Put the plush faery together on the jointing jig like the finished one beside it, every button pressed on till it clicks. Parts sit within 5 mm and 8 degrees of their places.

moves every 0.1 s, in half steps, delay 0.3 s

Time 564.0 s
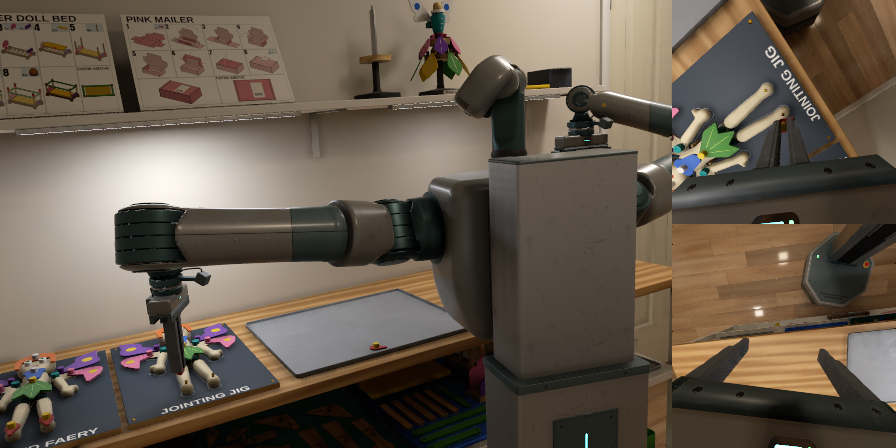C510 R667559625500600500402500480128e734523583 L409621536500600500498500400012e432532457

L509516499
L504516500
L502516499500500500509
L502512499e496512505
L502512499500500500509e497512502
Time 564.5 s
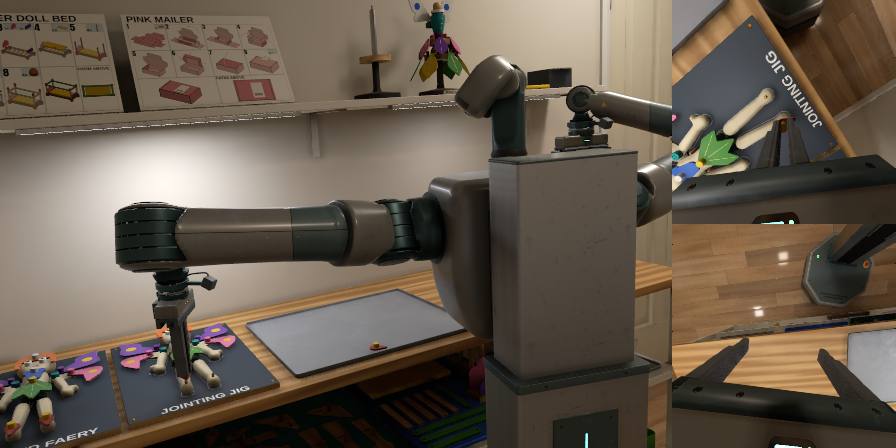C510 R667559625500600500402500480128e734523583 L412624536500600500498500400013e432532457

L502510499e498504501
L501508497e497502507
L501508497500500500509
hold
hold
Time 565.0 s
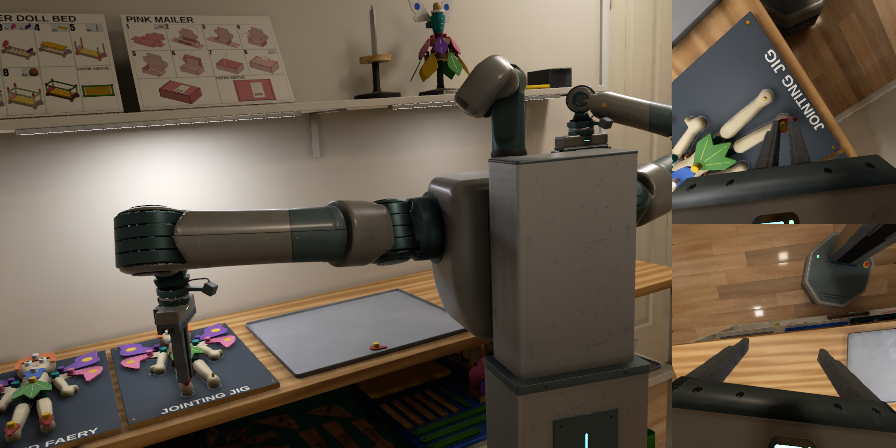C510 R667559625500600500402500480128e734523583 L412628536500600500498500400015e432533458

hold
L502502499500500500490
L502506499
L502512499
L502516499
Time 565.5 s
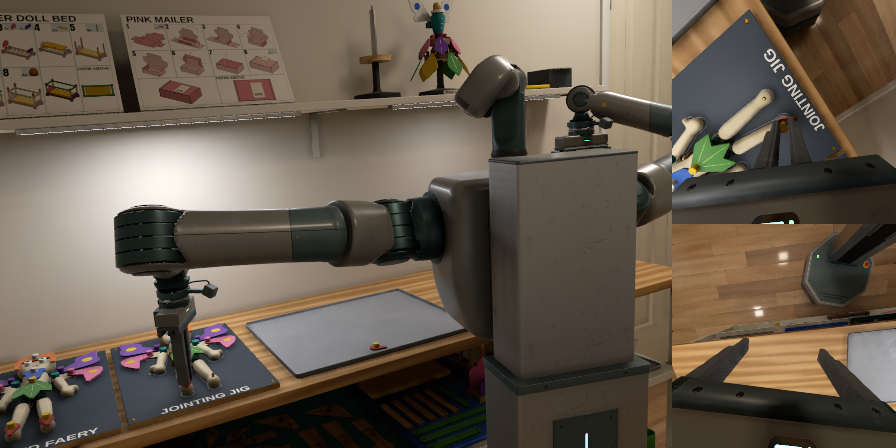C510 R667559625500600500402500480128e734523583 L412628536500600500498500400015e432534458

L502518499500500500500
L501520497
hold
hold
hold
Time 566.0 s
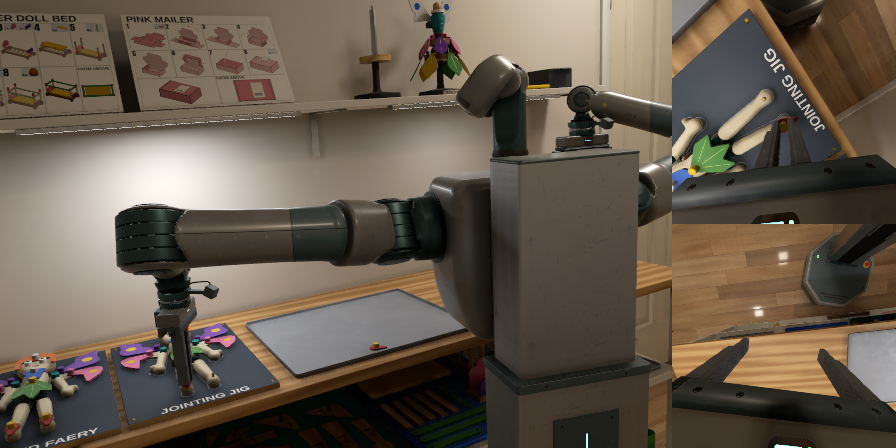C510 R667559624500600500402500480128e734523583 L412629536500600500499500400015e431534458

L501508497
L501500497
L501498497
L501498497500500500510
L502498499500500500509
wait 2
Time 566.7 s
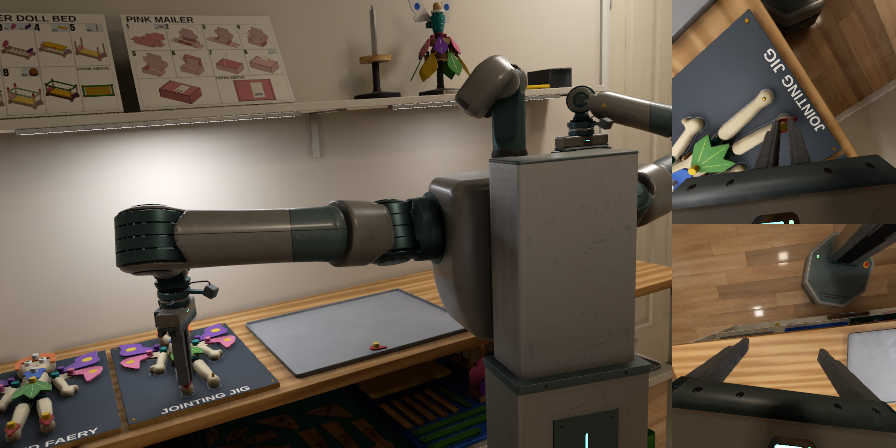C510 R667559625500600500402500480128e734523583 L412629536500600500498500400015e432533458

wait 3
R502496499 L501494497
R502486499e498488501 L501486497e500490500
R502472499e500472500 L501472497e500476500
R501456497e500458500 L502456499e500460500
R502444496e497450502 L502442499e500452500
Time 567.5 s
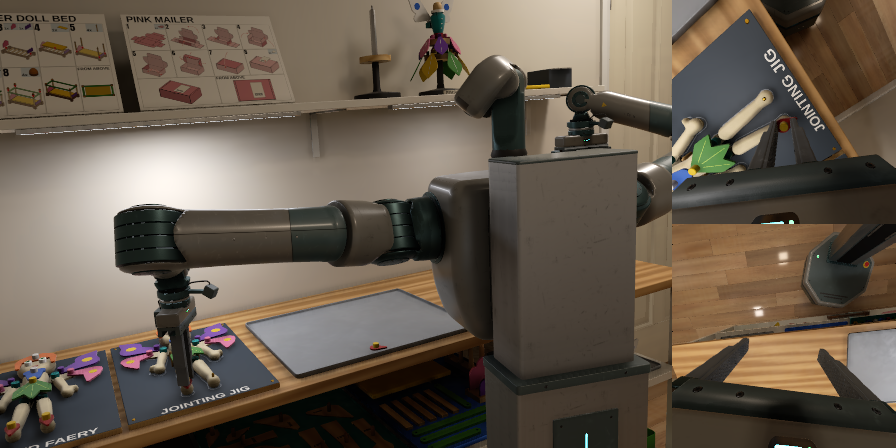C510 R667559625500600500402500480128e734523583 L412628536500600500498500400024e431533458

R502444496e498450504 L502442499e500452500
R502444499e499448503 L502442499e500450500
R502444499e499446503 L502442499e500446500
R502444499e500444500 L502442499e498444501
R501442497e500442500 L501442497e498444501
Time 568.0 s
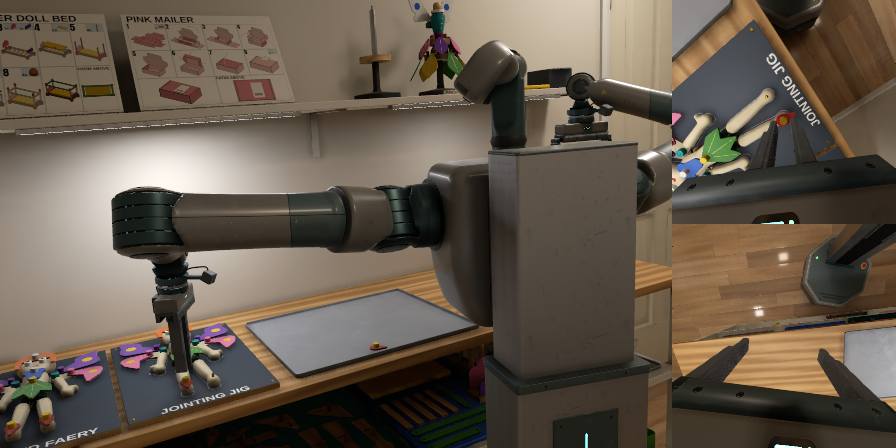C510 R667550624500600500402500480128e734514583 L412619536500600500498500400024e432526458

R501442497e500442500 L501442497e498444501
R501442497e500442500 L501442497e499442503
R502444499e500446500 L502444499e499444503
R502448499e500450500 L502448499e499450503
R503452498e500454500 L502452499e498454501
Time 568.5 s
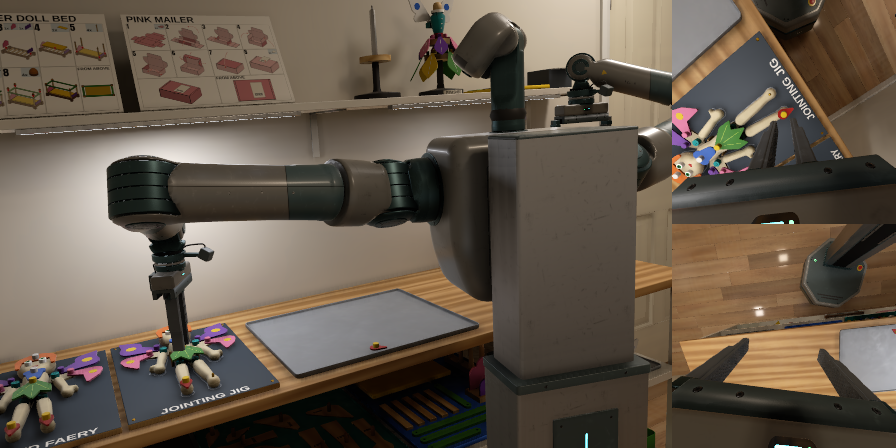C510 R667538625500600500402500480128e734502583 L412607536500600500498500400024e432514458

R502456496e500454500 L502454499e498454501
R502464496e502456499 L502462499e498454504
R501478497e502470499 L502476499e496468505
R502490499
hold
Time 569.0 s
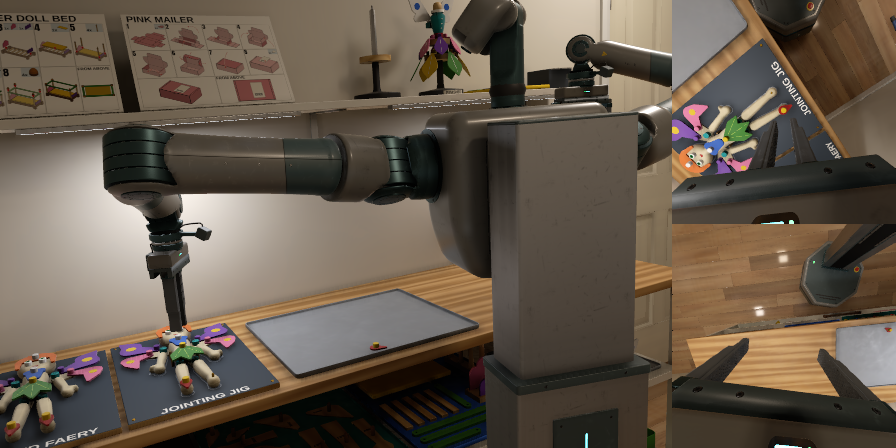C510 R667527625500600500402500480128e734491583 L412596536500600500498500400024e432503458

hold
hold
L501496497
hold
L506498501500502500500
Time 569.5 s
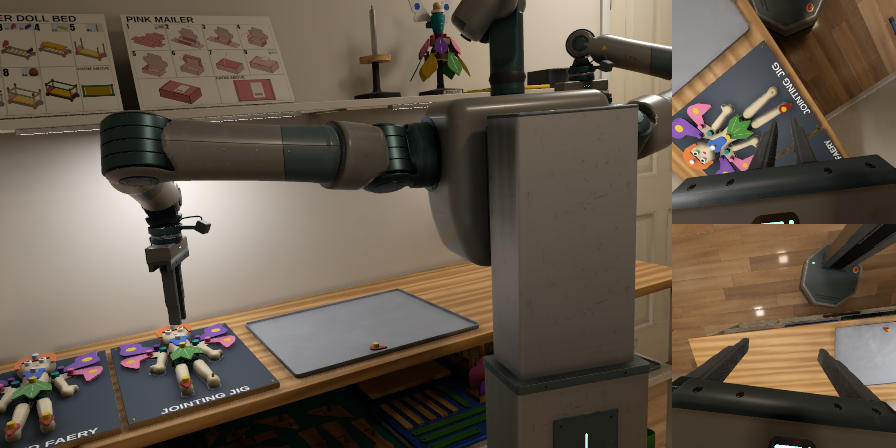C510 R667524625500600500402500480128e734488583 L412594536500600500498500400024e432499458

L523502509501506502500
L546510520501512502503
L577518534500522500500
L603524545500530500500
L624528556500534500500
L635530561500538500500
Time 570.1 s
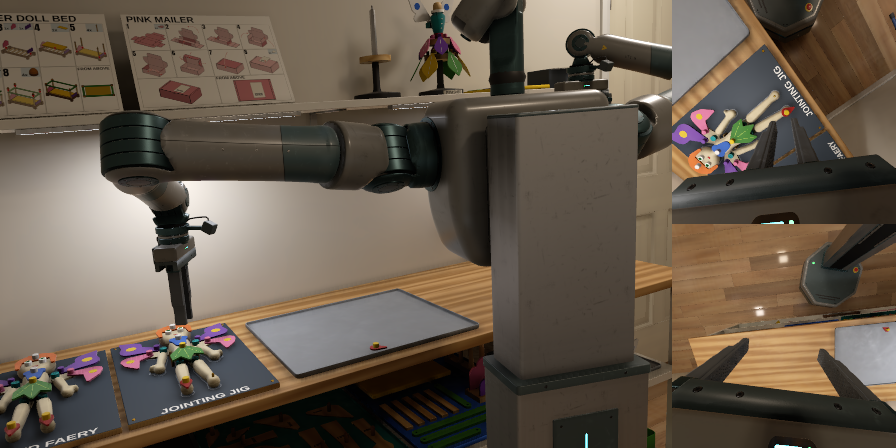C510 R667524625500600500402500480128e734488583 L417595538500600500494500400027e431499459

L638532563500540500500
L641534564500540500500
L641534564500540500500
L641534564499540498500
L641532564501540497500
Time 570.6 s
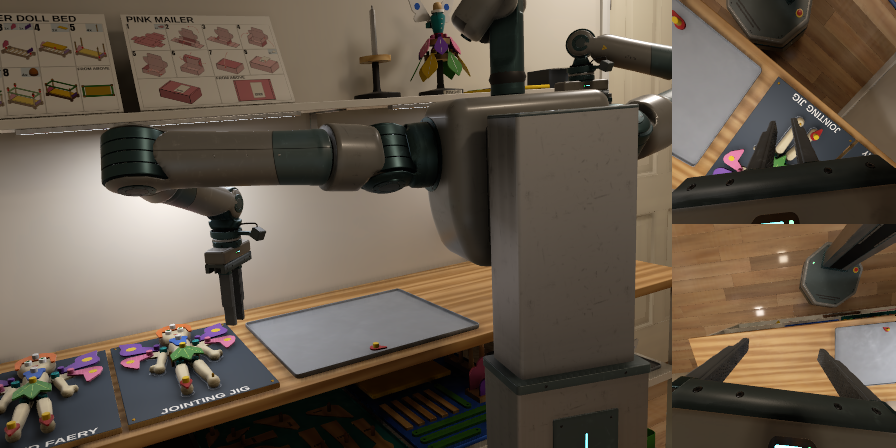C510 R667524625500600500402500480128e734488583 L443602551499600500468499405027e425503472

L641532564501538497500e487580656
L641532564502538499500e500582669
L641532564500540500500e514586679
L641534564500540500500
L640534562500540500500
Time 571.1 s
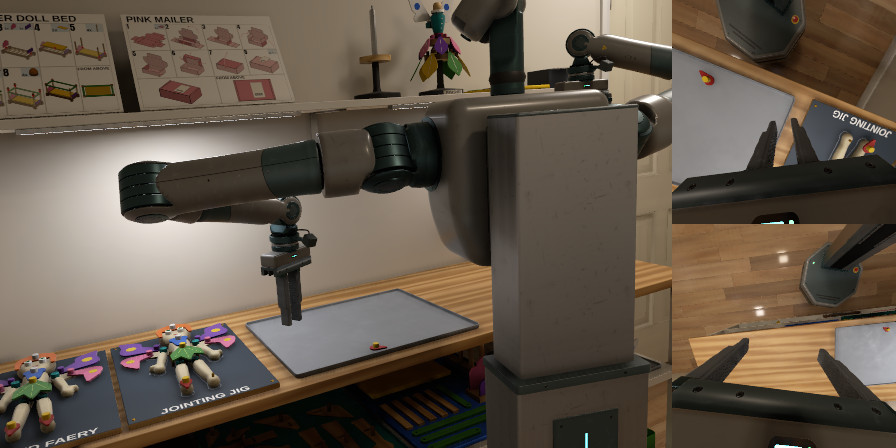C510 R667524625500600500402500480128e734488583 L473609565500600499442499419027e419519500

L640534562502540499500
L636536560502538499500
L624546556502534499500e580570641
L602556544500528500500
L563560528
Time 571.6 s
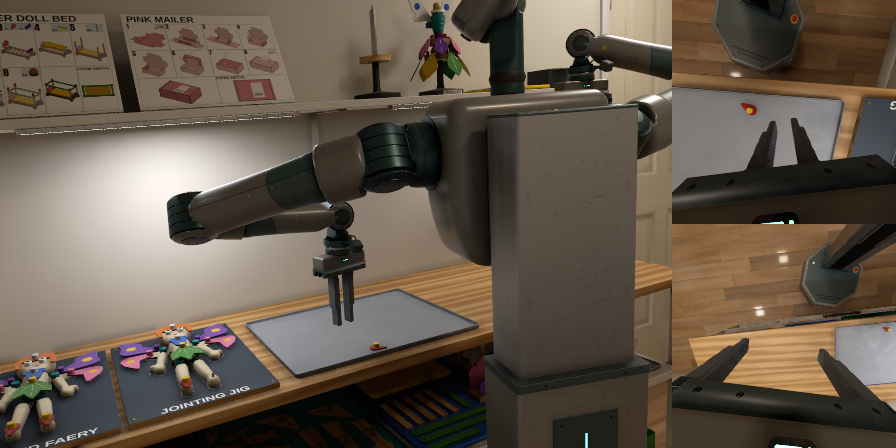C510 R667524625500600500402500480128e734488583 L503617579499600500420499439027e427538538

L530554509
L507536500
hold
hold
hold
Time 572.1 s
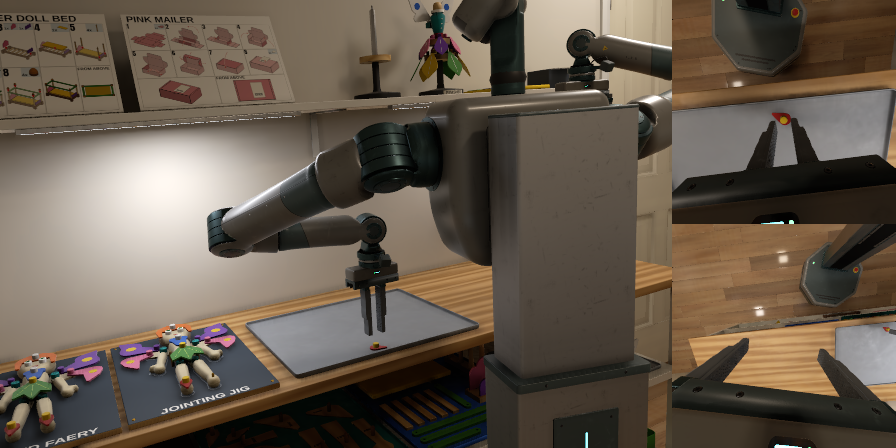C510 R667524625500600500402500480128e734488583 L520629586499600499412499452027e441552559

hold
hold
L499498498
hold
hold
hold
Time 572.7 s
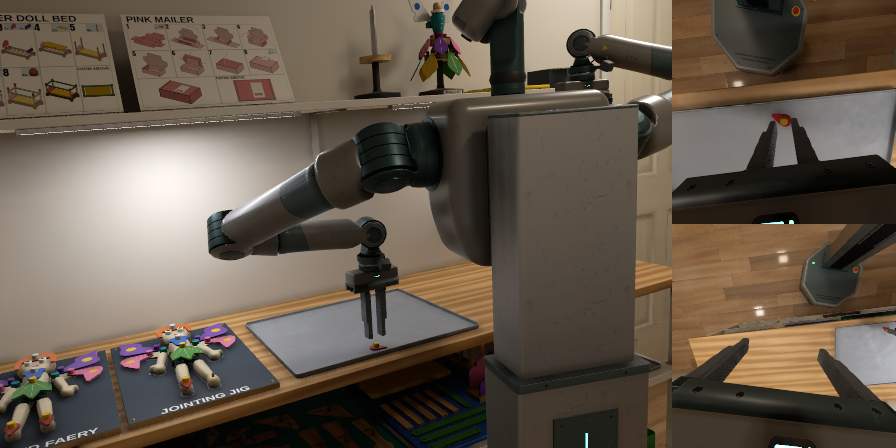C510 R667524625500600500402500480128e734488583 L520630586499600500412499452027e441552559

hold
hold
L498498497
hold
hold
L499500498
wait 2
L499514498
L499528498
L501538497
L500538500502500499500
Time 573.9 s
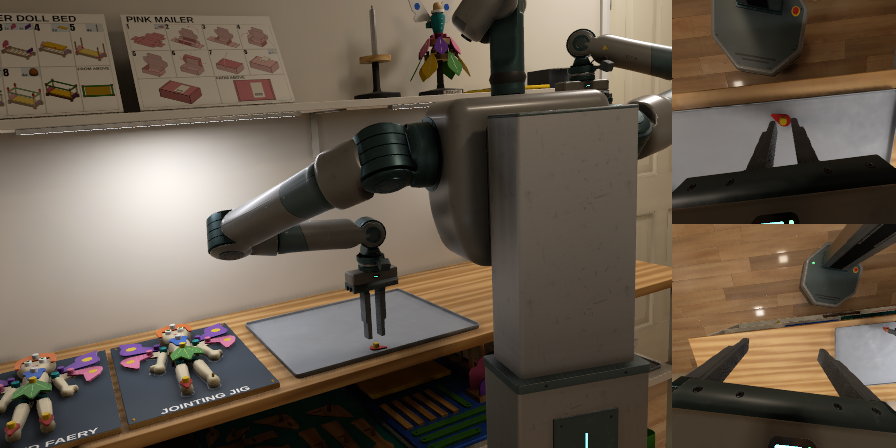C510 R667524625500600500402500480128e734488583 L520630586499600500412499452027e441552559

L501528497
hold
hold
L499500498500500500497
hold
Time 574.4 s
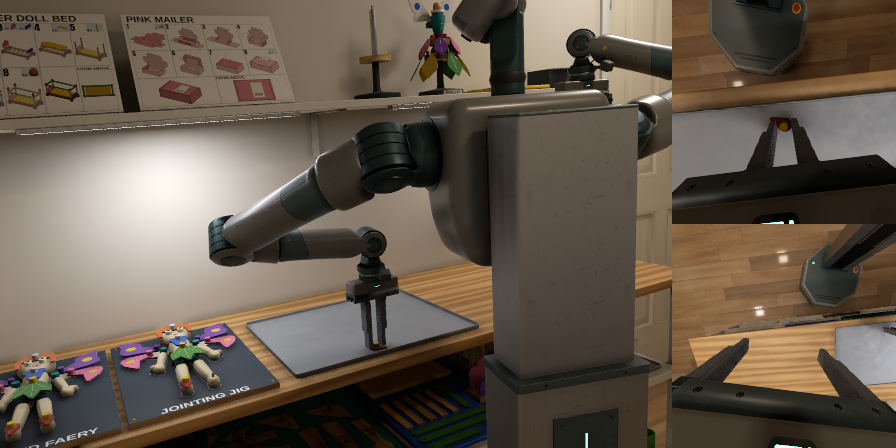C510 R667524625500600500402500480128e734488583 L520637586499600500412499452027e441556557

L499500498500500500497
hold
L499498498500500500497
hold
L499500498500500500497
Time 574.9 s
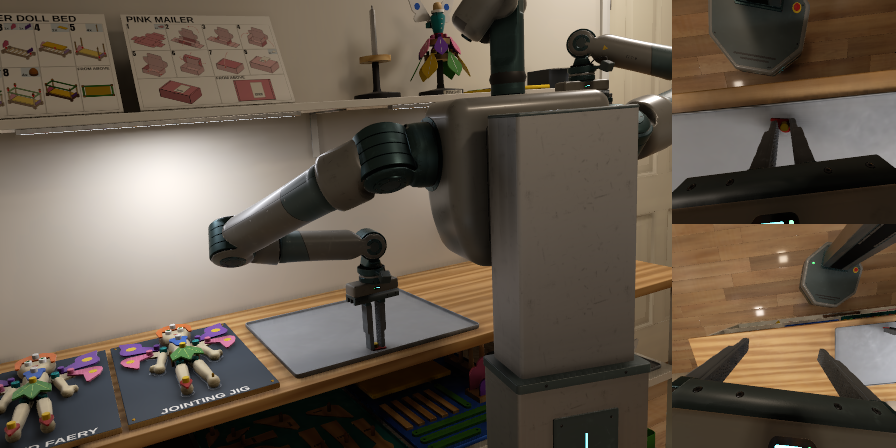C510 R667524625500600500402500480128e734488583 L520637586500600500412500452021e441556557

hold
hold
hold
L499500498500500500497
L499500498500500500496
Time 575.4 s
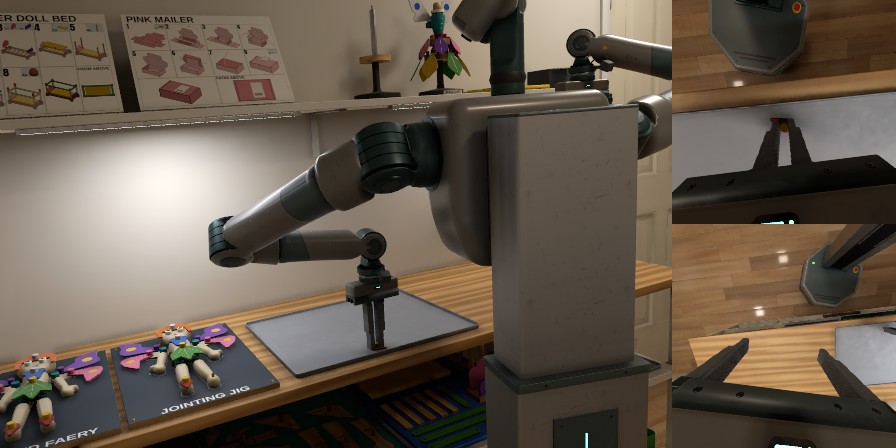C510 R667524625500600500402500480128e734488583 L520637586500600500412500452015e441556557

L499500498500500500509
hold
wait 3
L501478497
L498454497
L488420493500502500500e482454505
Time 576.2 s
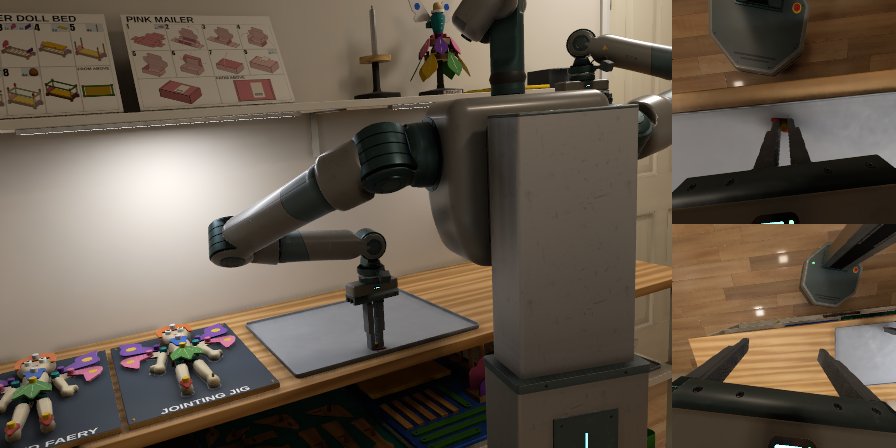C510 R667524625500600500402500480128e734488583 L520637586500600500412500452014e441556557

L472402487500506500500e467434493
L434418469500518500500
L395448451500530500500
L368476440500538500500
L358490435500542500500
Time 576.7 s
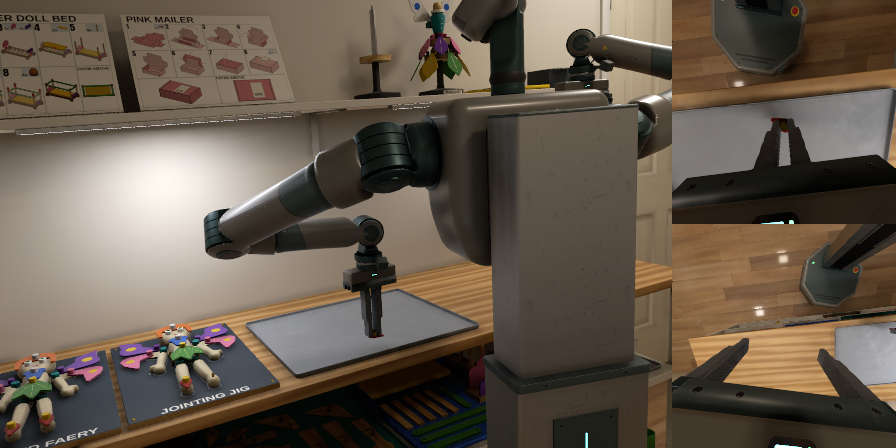C510 R667524625500600500402500480128e734488583 L518626585500600500412500453014e439550557

L355496434500544500500
L354498432498546501500
L355498434498546501500
L355498434499546503500
L355498434501544502500
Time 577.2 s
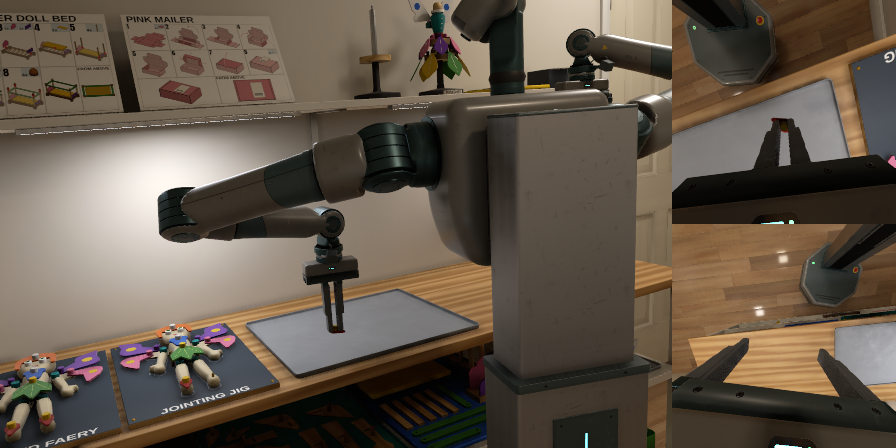C510 R667524624500600500402500480128e734488583 L492620574500600500402500478014e423533528

L355498434501544502500
L355498434500546500500
L356498436500546500500e516446396
L362498437501544502500e521458410
L372498442501540502500
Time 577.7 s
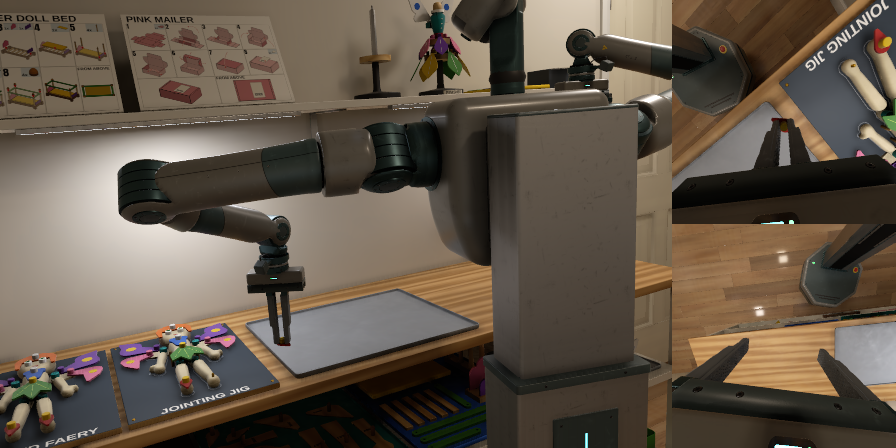C510 R667524625500600500402500480128e734488583 L461620560500600500401500511014e420517495

L397504452501530502500
L428508466499520503500
L458508479499512503500
hold
hold
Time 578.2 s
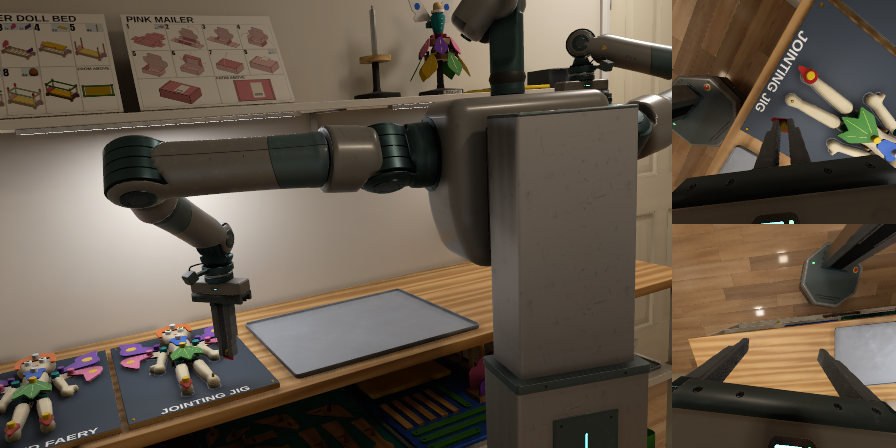C510 R667524625500600500402500480128e734488583 L432620548501600500408501540014e423508476

L501498497500500500500
hold
L502498499
hold
hold
hold
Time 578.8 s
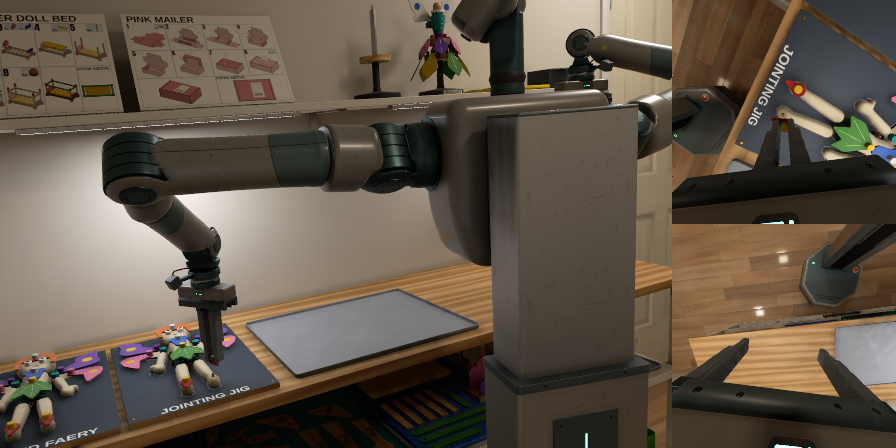C510 R667524625500600500402500480128e734488583 L427621546500600500411500545014e424507475

hold
L504498500
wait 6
L496504491
L491508482
L490514480
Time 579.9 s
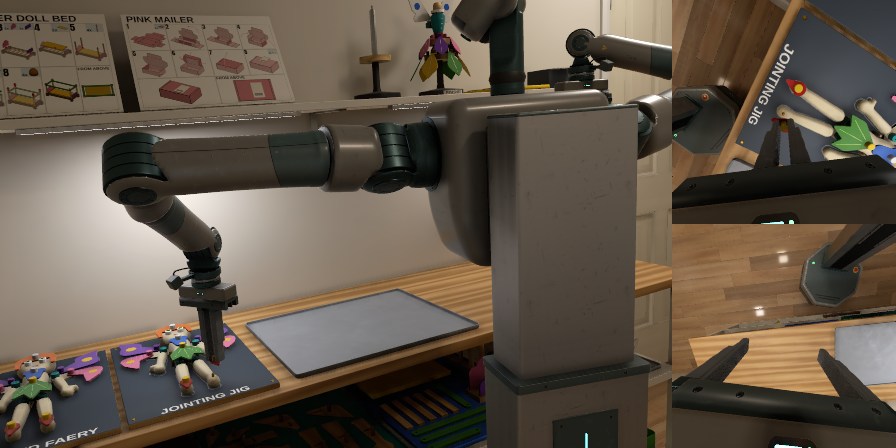C510 R667524625500600500402500480128e734488583 L427621546500600500411500545014e424507475

L492516484
L496516491
L500516496
L501514497
L502512499
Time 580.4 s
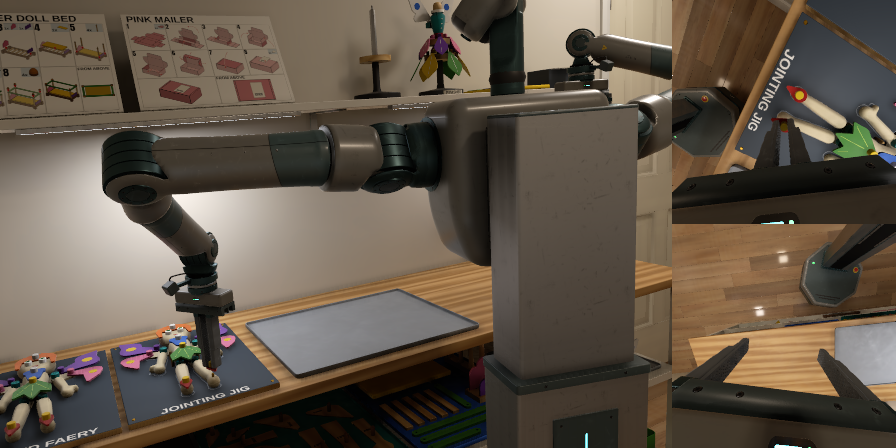C510 R667524625500600500402500480128e734488583 L426624543500600500411500545014e424507474

L502510499
L502510499
L501510497
L501508497
L502504499500500500509
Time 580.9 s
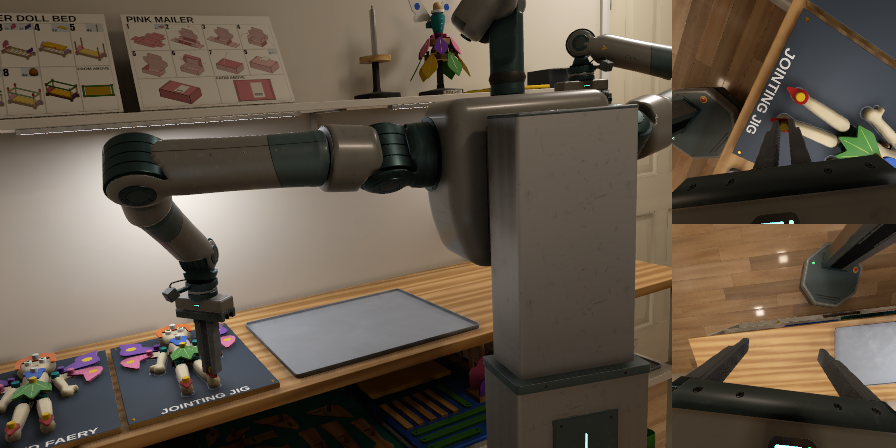C510 R667524625500600500402500480128e734488583 L426627543500600500411500545015e424507476

hold
L502500499
hold
hold
hold
hold
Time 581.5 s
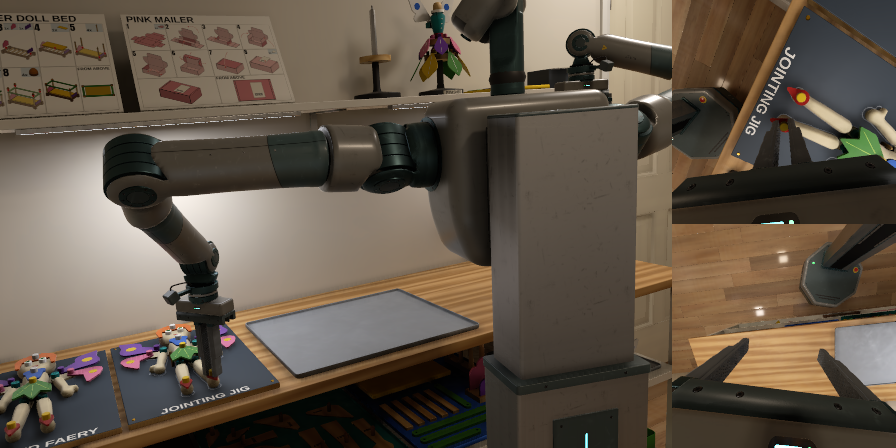C510 R667524625500600500402500480128e734488583 L426628543500600500411500545015e423508477

L502504499500500500490
L502508499
L502512499
L501516497
L501518497
L502520499
L502520499
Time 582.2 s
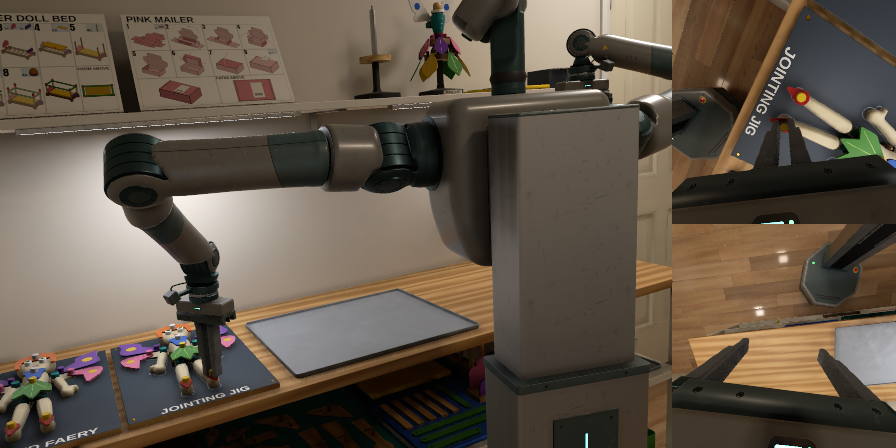C510 R667524625500600500402500480128e734488583 L426628543499600500411500545015e423508477

hold
hold
L502510499
R496496498 L502500499
L501498497
L502498499502500499510
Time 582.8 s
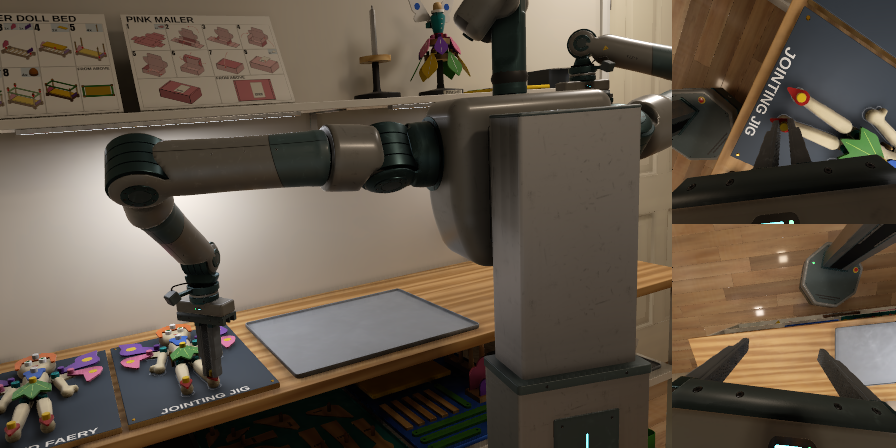C510 R667525625500600500402500480128e734488583 L426629543499600500410499544015e423508477

L502498499502500499508
hold
hold
hold
hold
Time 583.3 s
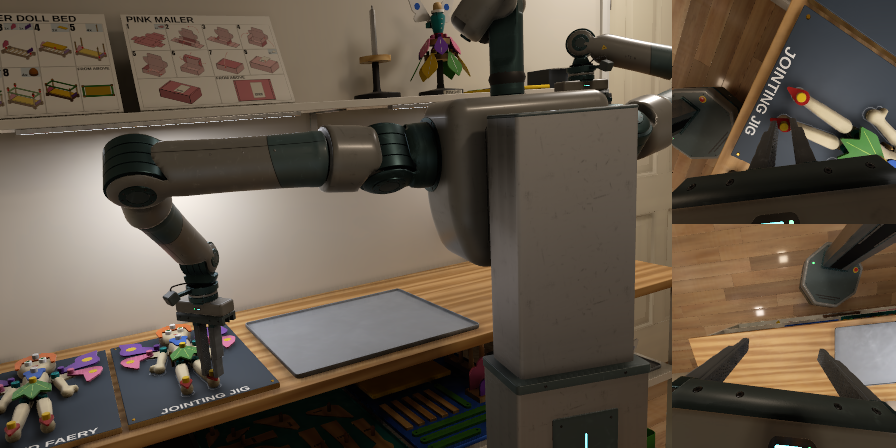C510 R667524625500600500402500480128e734488583 L426629543500600500410500544023e423508477

L501486497
L504470502500498500500
L512458526500490500500
L523454554500478500500
L538466592500460500500
L549482621500444500513
L557494639500432500500
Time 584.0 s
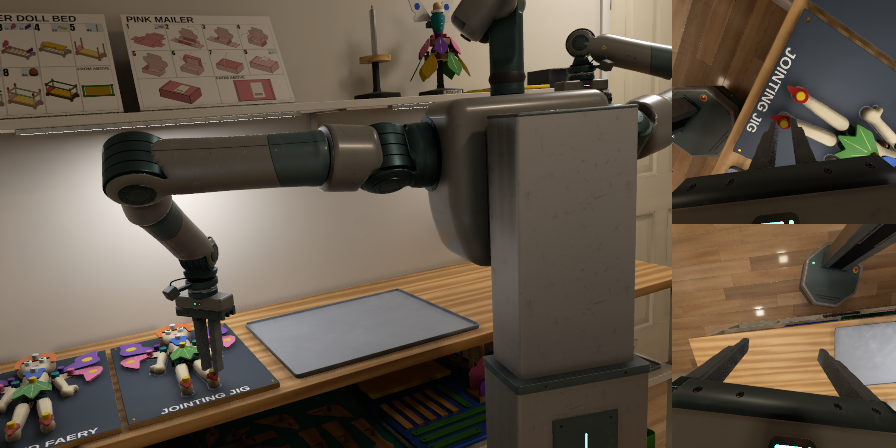C510 R667524625500600500402500480128e734488583 L426625544500600500410500543023e424507475

L560498645500428500500
L561498646500426500500
L561500642500426500500e497554643
L556508635501432502500e505546640
L551520619501440502500
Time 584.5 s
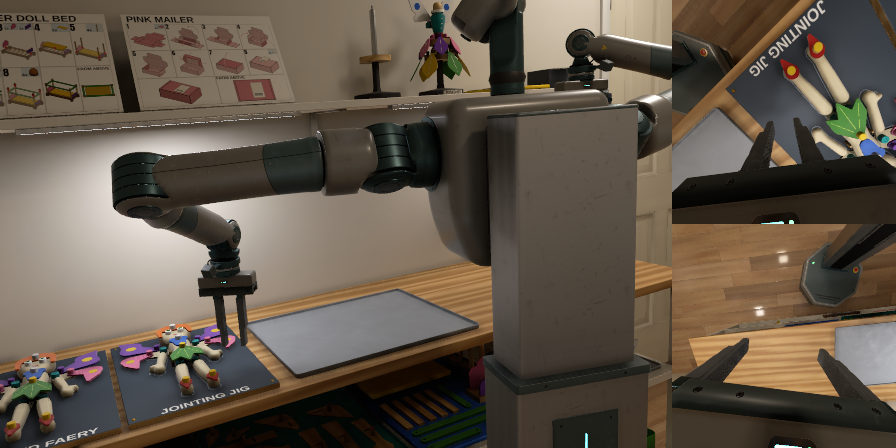C510 R667524625500600500402500480128e734488583 L437621572500600500400500499036e419519500

L536534586501460502500
L521544548
L509534518
hold
hold
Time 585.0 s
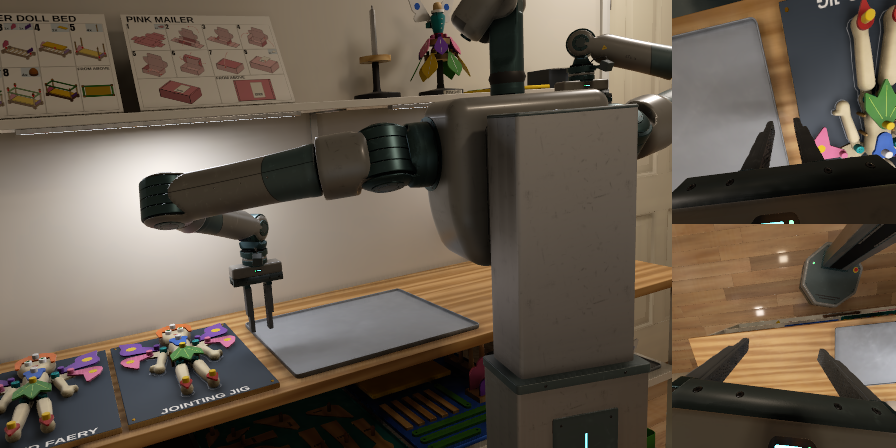C510 R667524625500600500402500480128e734488583 L448624596500600499409500459036e421527521

hold
hold
hold
hold
hold
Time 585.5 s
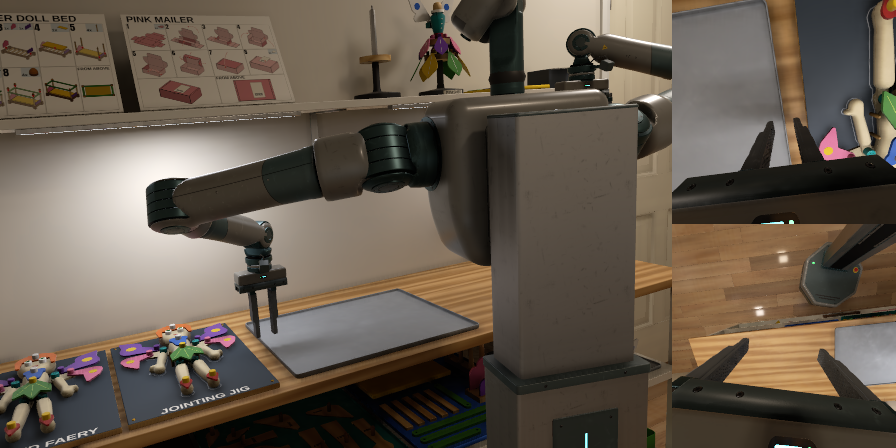C510 R667524624500600500402500480128e734488583 L449629599500600500410500456036e421529525

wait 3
L499498498
hold
hold
L499516498500500500494
L499534498
L499548498
L499548498
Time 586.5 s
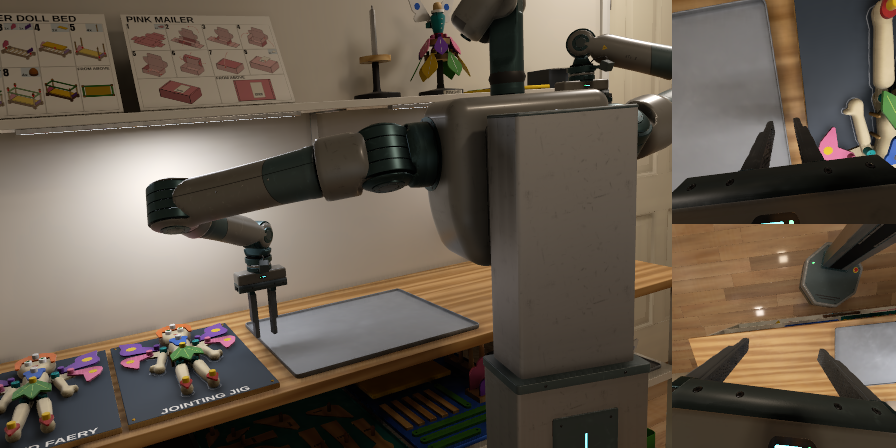C510 R667524625500600500402500480128e734488583 L448629599500600500410500456035e421529525

L501532497502500499500
hold
hold
L502498499500500500470
hold
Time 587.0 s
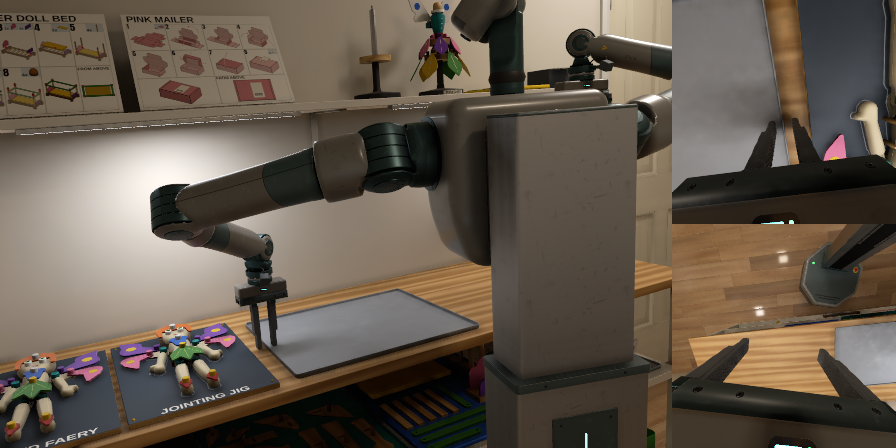C510 R667524625500600500402500480128e734488583 L448637599500600500410500456030e422533526

hold
hold
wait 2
L510498508
L525498520
L543498534
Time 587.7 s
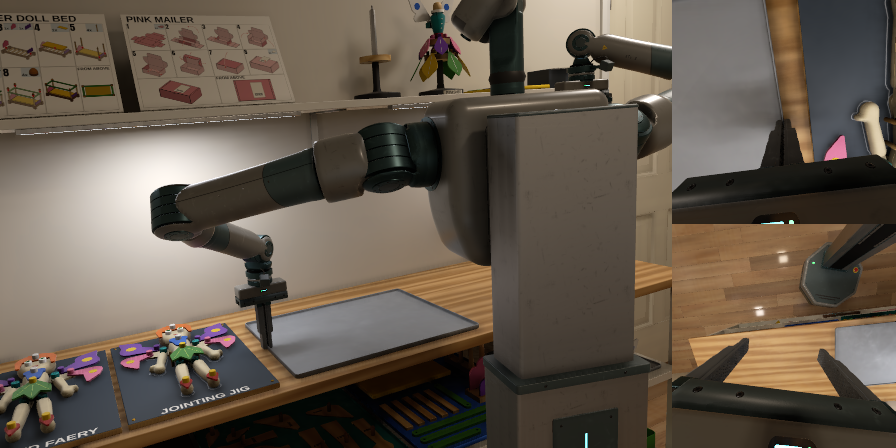C510 R667524625500600500402500480128e734488583 L448637599500600500410500456003e422533526

L560498549e517518560
L576498563e524520577
L590498573e531524589
L598498577e539526597
L600498581
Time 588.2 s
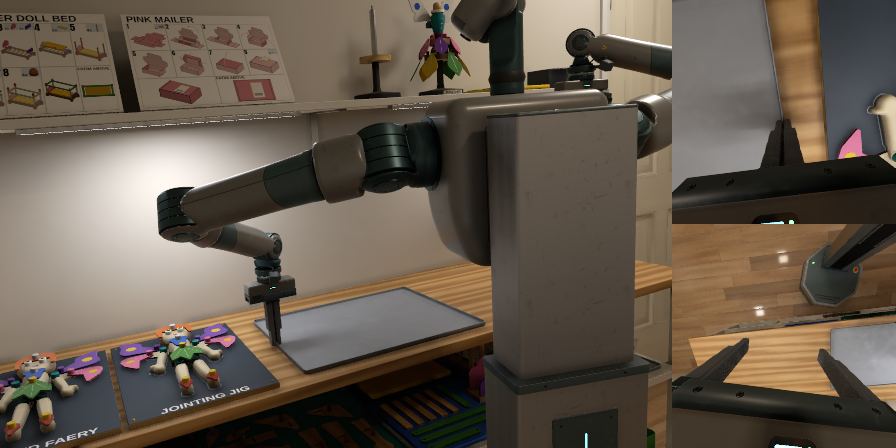C510 R667524625500600500402500480128e734488583 L455637604500600500410500457003e424535532

L600498581
L599496579
L589496571
L578496562
L560496549
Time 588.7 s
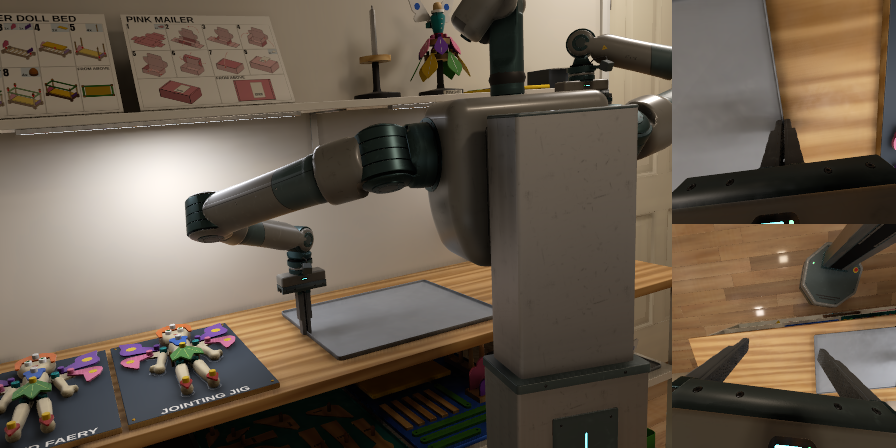C510 R667524625500600500402500480128e734488583 L477638623500600499410500456003e434541555

L544496536
L526496519
L513496509
hold
hold
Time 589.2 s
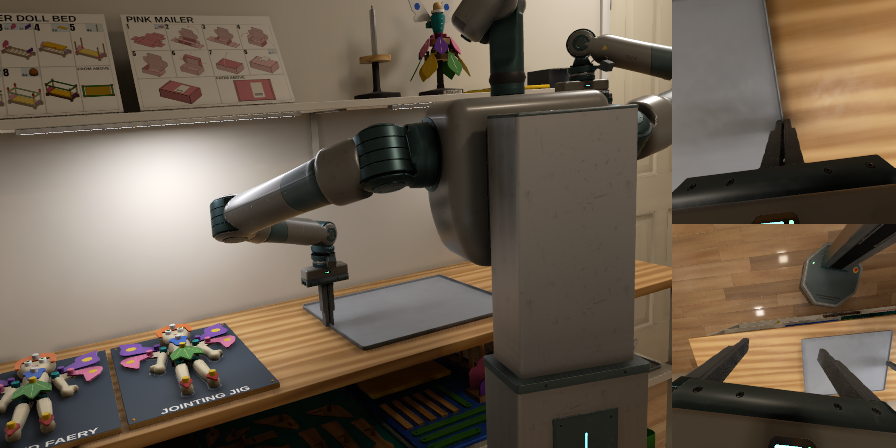C510 R667524625500600500402500480128e734488583 L490637633500600499410500457003e443545567

hold
L499498498500500500521
hold
hold
hold
L500488496
